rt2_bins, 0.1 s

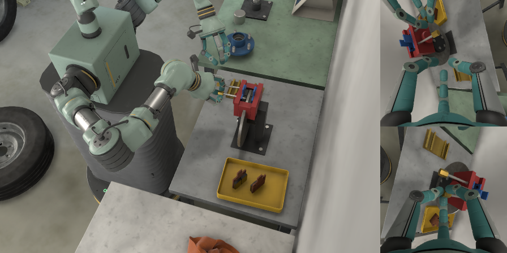R 484 -18 241, 34 51 -79, 94 -15 30, 8, tips 0 -8 146, 12 6 146, -12 7 146. L 449 107 261, 46 -47 -75, -89 -23 -40, 23, tips 0 19 146, 17 -10 146, -17 -9 146. Base. Camera 765 -789 1217, -27 51 -82, 93 37 -7

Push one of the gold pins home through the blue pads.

0 133 128 128 128 128 128 255 128 128 128 128 128 128 128 128 128 128 128 128 128 128 128 214 128 128 128 128 128 128 128 128 128 128 128 128
